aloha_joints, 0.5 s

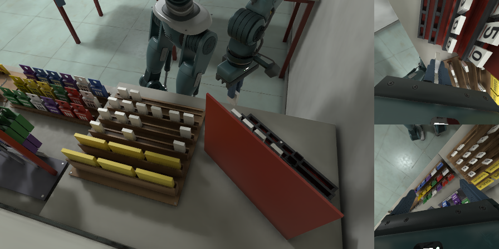R joints 114 9 -89 85 -67 97 -103, 416 25 375, 0 0 -100, 0 100 0, 110. L joints 52 129 -77 126 100 -63 -95, 174 513 183, -1 -1 -100, 100 -3 -1, 10. Torso joints 444. Base. Camera 548 776 695, -33 -44 -84, -76 65 -4
[0.908, 2.256, -1.345, 2.198, 1.743, -1.101, -1.657, 0.09, 1.992, 0.164, -1.550, 1.480, -1.162, 1.692, -1.795, 1.00, 0.444, 0.000, 0.000, 0.000]

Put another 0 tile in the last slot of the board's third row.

[0.904, 2.193, -1.571, 2.039, 1.690, -0.922, -1.823, 0.00, 1.993, 0.165, -1.550, 1.482, -1.162, 1.692, -1.794, 1.00, 0.444, 0.000, 0.000, 0.000]
